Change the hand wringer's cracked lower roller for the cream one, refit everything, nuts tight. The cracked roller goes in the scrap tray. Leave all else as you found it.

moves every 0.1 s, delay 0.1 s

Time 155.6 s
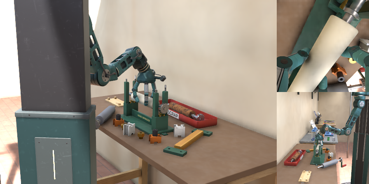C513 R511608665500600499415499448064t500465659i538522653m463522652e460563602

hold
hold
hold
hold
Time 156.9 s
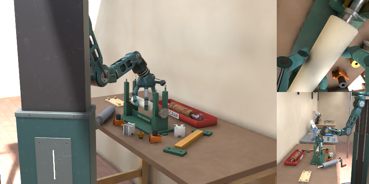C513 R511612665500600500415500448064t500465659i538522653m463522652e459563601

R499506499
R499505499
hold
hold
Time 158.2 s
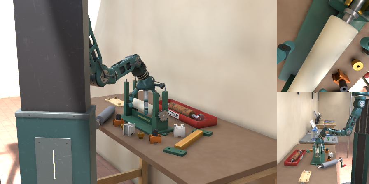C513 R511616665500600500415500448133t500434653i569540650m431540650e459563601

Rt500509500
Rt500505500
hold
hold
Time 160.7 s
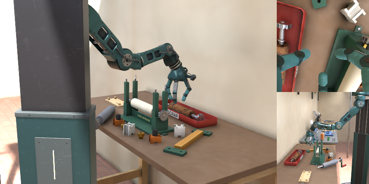C513 R549603657498600502402499480052t500465652i529517653m470517653e483549609

R501518450502528501500t500500501i502501501m498501501
R498522452502530501500
R497525456502529501500t500496501
R496524469501524501500
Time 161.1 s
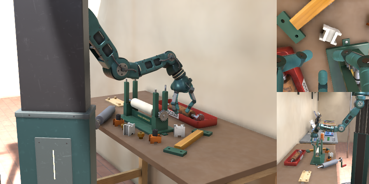C513 R550611635499600507403498522045t500468652i526515652m474515652e479556598

R497520482500517501500
R499511493500509501500
hold
hold
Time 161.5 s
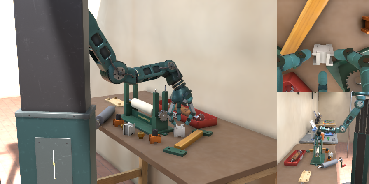C513 R549619626500600509412496547049t500467652i528516652m472516653e478558595

hold
Rt500508500i494496500m491505500
hold
R500500500
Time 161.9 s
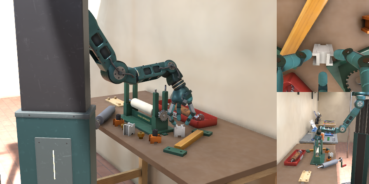C513 R549619626500600509412495547047t500470652i526515653m469518653e478558595

hold
hold
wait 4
R499509500500502500500
R499518500500503500500
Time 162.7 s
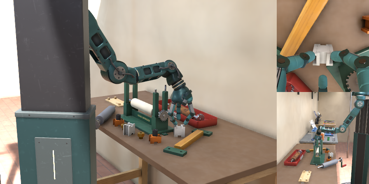C513 R549619626500600509412495547046t500475652i522513652m463521653e478558595

R499520500
R500517501500501499500
R500509500
R500502500
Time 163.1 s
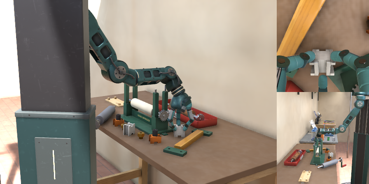C513 R549627626500600509413496550046t500475652i522513652m463521653e478557596

hold
hold
R500500500m510494501
hold
Rm510494501
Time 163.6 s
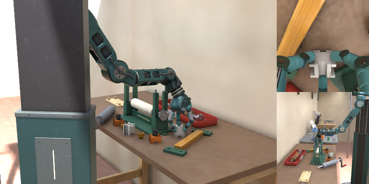C513 R549628626501600509413496550045t500475652i522513652m464521653e478557596

Rm511494499
Rm512493498
hold
Rt500501500
Rt500502500i498499499
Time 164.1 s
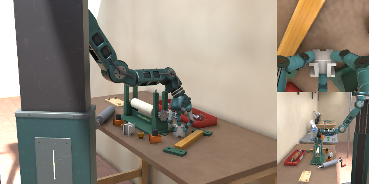C513 R549628626501600509413496550040t500474653i523513653m471517655e478557596

Rt500503500
Rt500503499i497498499
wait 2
R500495500
R500486500
R499470501500497500500
R497457501500494500500
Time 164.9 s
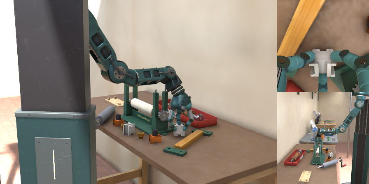C513 R549625626501600509414496550040t500475653i522513653m471517655e478558595

R494449502500492501500
R492447503500490501500
R492447505500489500500
R491447506500490500500
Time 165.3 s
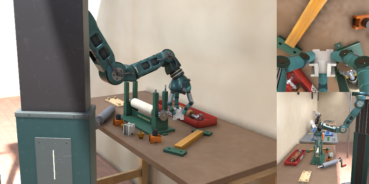C513 R547604627499600509408496540040t500475653i522513653m471517655e476559594

R490447507500491501500
R488448508500490501500
R484451511500488500500
R480456514500487500500
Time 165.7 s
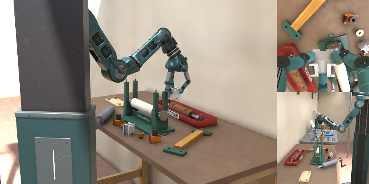C513 R542582630498600509403496526040t500475653i522513653m471517655e478557598

R475469516500486501500
R473485518500485501500
R480503514500488500500
R489516508500493500500
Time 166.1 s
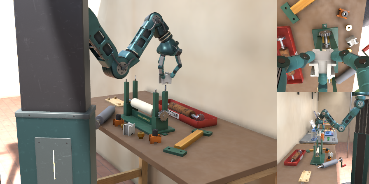C513 R532568637497600508400496504040t500475653i522513653m471517655e478555602

R495522503
R499522500
R500514499
R500505500
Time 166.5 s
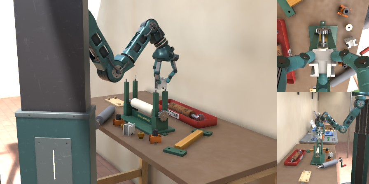C513 R529576639496600508400496498040t500475653i522513653m471517655e473558600

R500500500500499500500
hold
hold
R501502500501501500500
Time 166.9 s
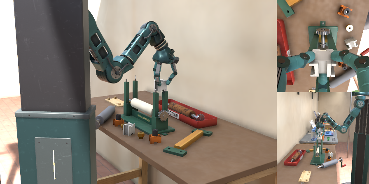C513 R529577639496600507400496497040t500475653i522513653m471517655e473559600

R501505500502501500500
R500507500
R500507500
hold
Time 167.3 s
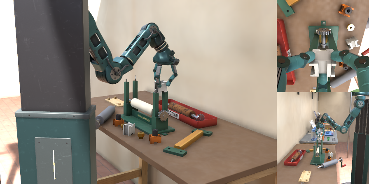C513 R529579639496599509400496498040t500475653i522513653m471517655e472559599

hold
hold
R500511500
R500522500
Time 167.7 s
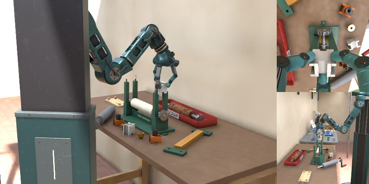C513 R529580639496599509400496498040t500475653i522513653m471517655e472560598

R500530500
R500534500
R500536500
R500535500
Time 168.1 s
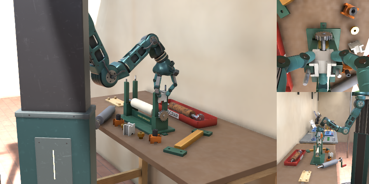C513 R529592639496599509400496498040t500475653i522513653m471517655e468562595

R500528500
R499519500
R500510500
hold
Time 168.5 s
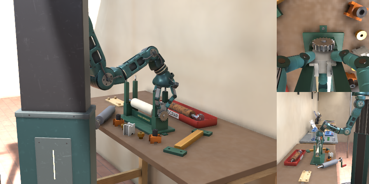C513 R529605639496599509400496498040t500475653i522513653m471517655e465564592

hold
hold
Rt500491500i506503500m494504500
Rt500485499i510506500m488507500
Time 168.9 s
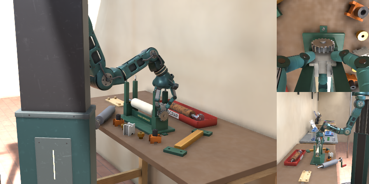C513 R529605639496599509400496498040t500475653i522513653m471517655e464564592

hold
Rt500493500i507504500
Rt500502501i501500500m499500499
Rt500506501i498499500m502499498
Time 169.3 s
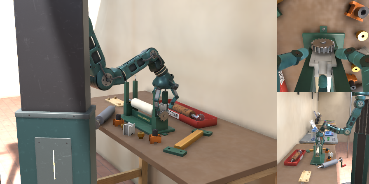C513 R529606639496599509400496498064t500461652i531518653m460523655e464564592

Ri497498500m503498498
hold
hold
hold
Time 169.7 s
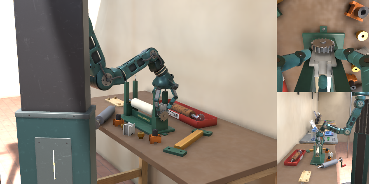C513 R529606639496599509400496498057t500466653i529517653m463521653e464564592

R500487500m503498500
R500473500m505497500
R500461500
R500455500m505497500
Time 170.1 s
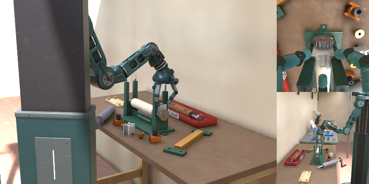C513 R529598639496599509400496498054t500467653i529517653m466520653e465564593

R500454500m504497500
R499457500
R495466498
R489478495499499501500
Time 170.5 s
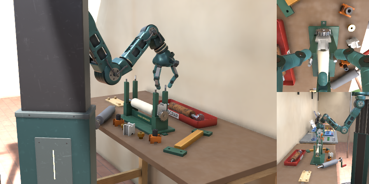C513 R529579638496599510400497498051t500467653i529517653m470517653e471560598

R475492490499498501500
R462504486500498500500
R457517485500497500500
R459527487500496500500
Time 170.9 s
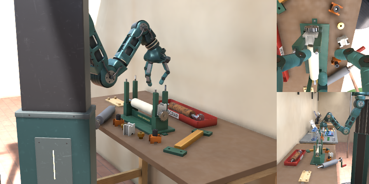C513 R516577634496600509400497496050t500467653i529517653m471517653e467562596

R464536491500495501500
R469542495499494501500
R475546498499492500500
R479548500500489500500
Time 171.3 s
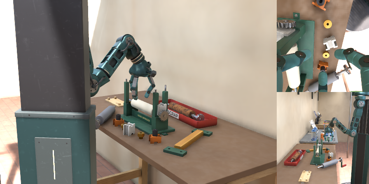C513 R501593630495600508401496487050t500467653i529517653m471517653e451569583

R483549502500484501500
R487548503500480500500
R493540503500482500500
R497528502500487500500
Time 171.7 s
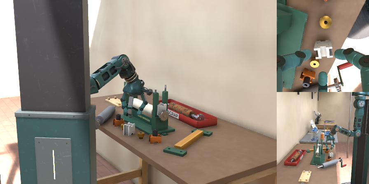C513 R494614631493600505407495463050t500467653i529517653m471517653e441571573

R500514501
R501505500500498500500
hold
R500499500
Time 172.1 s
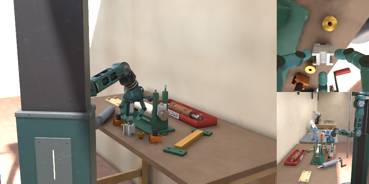C513 R494620632492600505411495455050t500467653i529517653m471517653e440571572

hold
hold
Rt500508500i493496500m492504500
hold
hold
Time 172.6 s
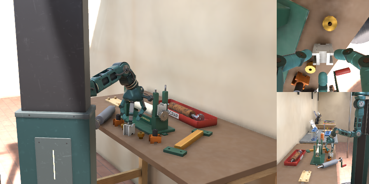C513 R494619632492600505411495455048t500470653i526515653m468518653e440571572

hold
Rm499501499
hold
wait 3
R500509499
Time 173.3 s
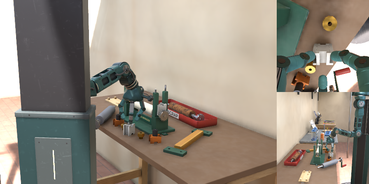C513 R494619631492600505411495455046t500474653i522513652m463521652e440571572

R501518499500499499500
R500521499
R500517500
R500510500
